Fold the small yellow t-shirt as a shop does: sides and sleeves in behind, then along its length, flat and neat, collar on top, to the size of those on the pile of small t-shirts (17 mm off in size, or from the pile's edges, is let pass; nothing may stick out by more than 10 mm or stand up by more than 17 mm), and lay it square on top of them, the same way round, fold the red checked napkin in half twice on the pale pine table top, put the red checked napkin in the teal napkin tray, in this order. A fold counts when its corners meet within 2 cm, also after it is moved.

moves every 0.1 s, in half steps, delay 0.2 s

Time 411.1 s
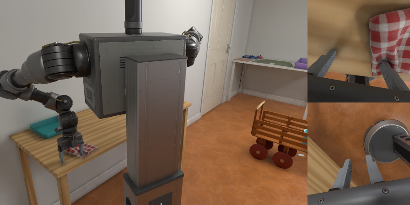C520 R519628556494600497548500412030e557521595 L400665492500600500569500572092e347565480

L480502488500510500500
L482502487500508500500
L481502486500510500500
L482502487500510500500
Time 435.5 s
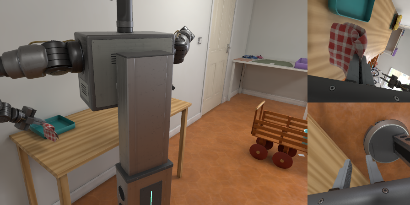C520 R510628572494600497548500412030e548521610 L358629522550556567535417543003e323546428

L498498505
L497496511
L496492518
L496490523
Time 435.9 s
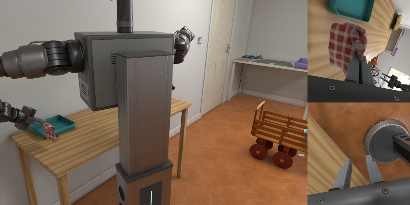C520 R509628572494600497548500412030e548521610 L357629523550556567535417543003e323546428

L496488530
L494488535500498500500
L493486541
L491486546
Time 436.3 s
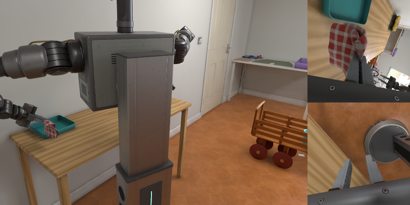C520 R509628572494600497548500412030e548521610 L356627528549556567535417543003e323547432

L491486551
L491490551499498503500
L491494553
L491496553
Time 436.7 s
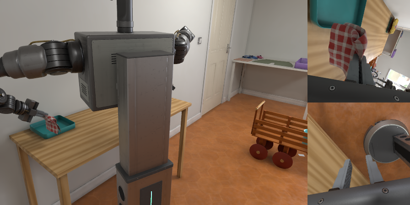C520 R509628572494600497548500412030e548521610 L354624538548556567535417544003e322548439

L490498556
L488500557
L488500557
L489500559e501504552
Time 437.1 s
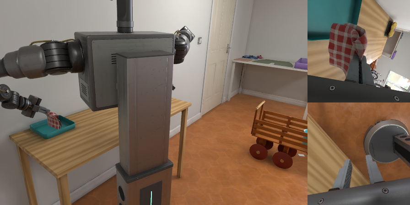C520 R509628572494600497548500412030e548521610 L352624550548556567535417544003e321550448

L489500559e502504558
L489502559e505506554
L490502556e507510553
L492502555e508508548
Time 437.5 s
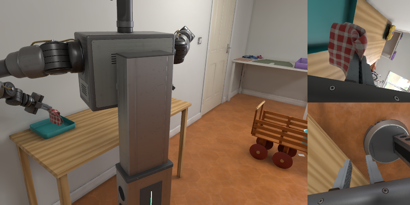C520 R509628572494600497548500412030e548521610 L350624562548556567535417544003e322551460

L491500551e508506548
L494502547e510506543
L498510542e512510542
L501518538e513514541
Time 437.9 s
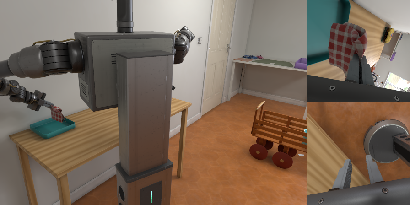C520 R509628572494600497548500412030e548521610 L348625572548556567535417544003e324553470

L500526532
L499532528
L500532521
L503528517
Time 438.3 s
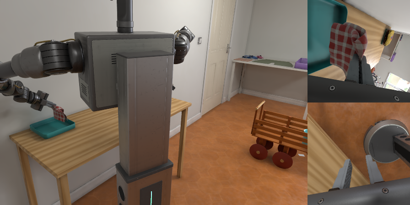C520 R510628572494600497548500412030e548521610 L348630579548556567535417544003e327556478

L501522511
L502516508
L500508504
hold
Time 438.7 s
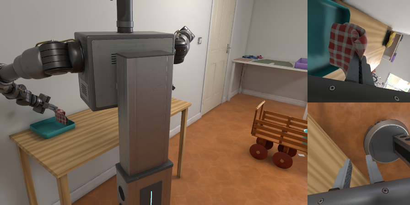C520 R510628572494600497548500412030e548521610 L349634582548556567535417544003e329560481

hold
hold
hold
hold
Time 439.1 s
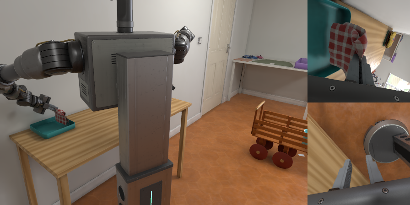C520 R510628572494600497548500412030e548521610 L349635582548556568535417544003e329560482

L501502502
L503506501502500499500
L504510503
L503514501502500499500
L503516501502500499500
L501518497
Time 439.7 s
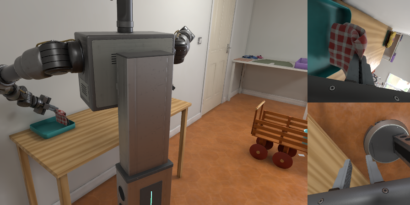C520 R510628572494600497548500412030e548521610 L349636583548555568535417543003e330562482

L496518493
L490520485498498501500
L486520483497498502500
L486516483497500502500
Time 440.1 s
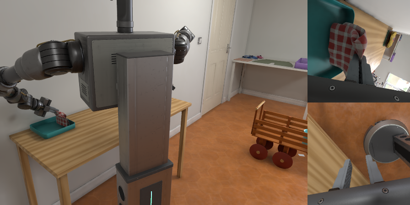C520 R510628572494600497548500412030e548521610 L349640582548555568535416543003e331564482

L486514483495500503500
L486514483496500505500
L486514483496500505500
L486514483494500506500
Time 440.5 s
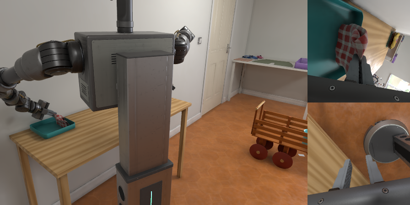C520 R509628572494600497548500412030e548521610 L346643578547558567536418545003e331564481

L487514484493500504500
L489514488493500504500
L490516487494500506500
L490516487494500506500
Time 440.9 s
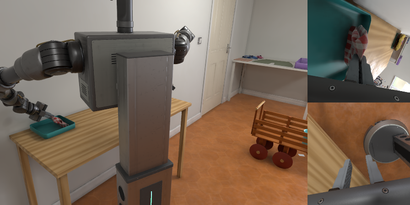C520 R509628572494600497548500412030e548521610 L343646575545562565538421549003e330564481

L492516486494500506500
L491516489494500506500
L493512492495500503500
L494510494495500503500
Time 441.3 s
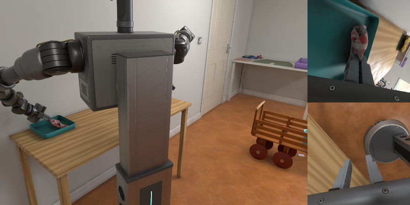C520 R510628572494600497548500412030e548521610 L341650573542566562541425552003e330563481

L497508495
L498506497
L499504498498500501500
hold
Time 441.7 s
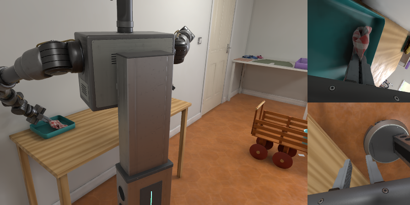C520 R510628572494600497548500412030e548521610 L340652571541569560543427554003e330563481

hold
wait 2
L499502498
L498504497
L496508493
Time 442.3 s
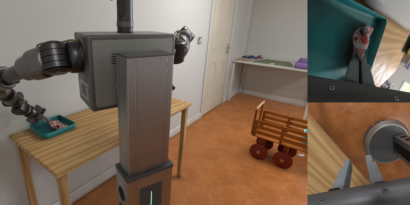C520 R510628572494600497548500412030e548521610 L340652571541569559543428554003e330563482

L495510491502500499500
L492514490
L492516490
L493516492
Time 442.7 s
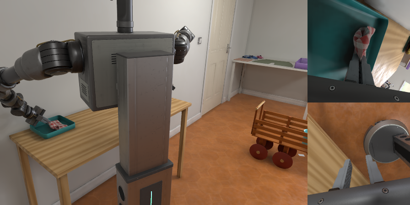C520 R510628572494600497548500412030e548521610 L339654570541569560543427554003e331565481

L493516492502502499500
L492516490
L492516490
L493516492
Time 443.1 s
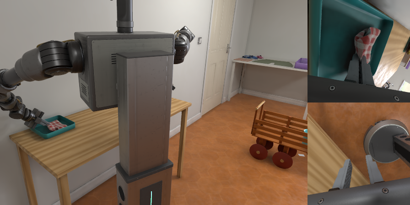C520 R510628572494600497548500412030e548521610 L338657568542568560543427553003e332567481

L495516491
L496512493
L497508495
hold
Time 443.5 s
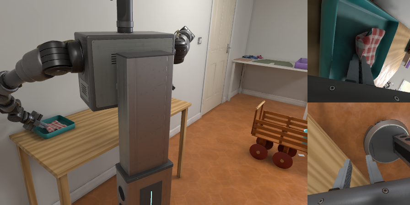C520 R509628572494600497548500412030e548521610 L337661566542568560543427553003e333570481

L497502499
hold
hold
hold
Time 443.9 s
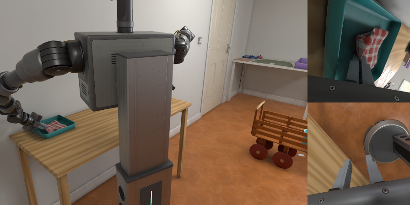C520 R509628572494600497548500412030e548521610 L336661566542568560543427553003e333570481

L502498499490500508500
L502496499481498515510
L499492498475498521500
L498494497473500522515
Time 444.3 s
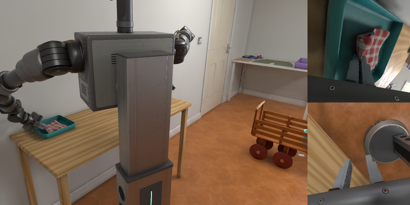C520 R509628572494600497548500412030e548521610 L336661566538573556546432557005e332567482

L495498496473500522500
L494502494471500523507
L495502491471500523500
L494500494473500522507e516466553
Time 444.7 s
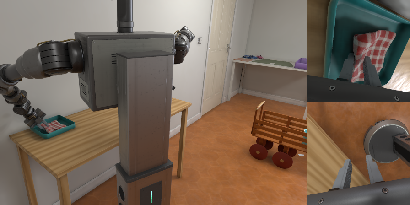C520 R510628572494600497548500412030e548521610 L335661565525588541555452569027e332559489

L496500493472500520500e522470556
L495498496472500520506
L496500493473500522500
L494498494473500522500
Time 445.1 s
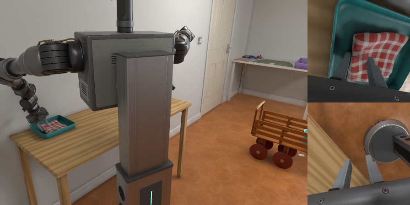C520 R510628572494600497548500412030e548521610 L334661564512597523560475576040e336554500

L495498496473500522500
L499496498476500518500
L502498499485500510500
hold
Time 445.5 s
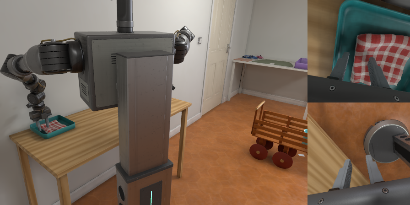C520 R509628572494600497548500412030e548521610 L334661563498600505562497578040e344552511

hold
L499500498
hold
L500496500
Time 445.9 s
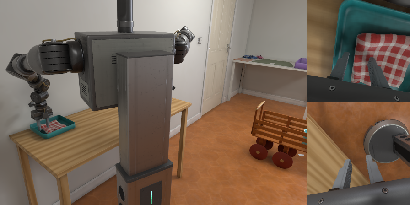C520 R509628572494600497548500412030e548521610 L333660563496600503562500578040e345552513

L501492502
L500486500
L502482499
L504480500500502500503
